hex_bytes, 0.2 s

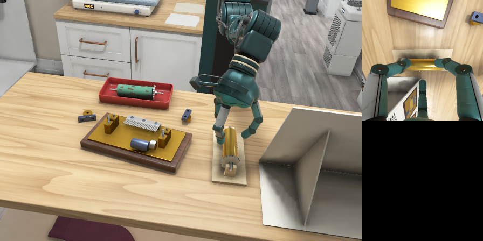R 144 494 642, 0 100 0, 58 0 81, 58, tips 0 -37 152, 33 19 152, -32 19 153. Base. Camera 576, 4 59 81, 100 -6 0

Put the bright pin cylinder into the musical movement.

8097FF8CD8008017E29AE800800800800800800800800800800800800
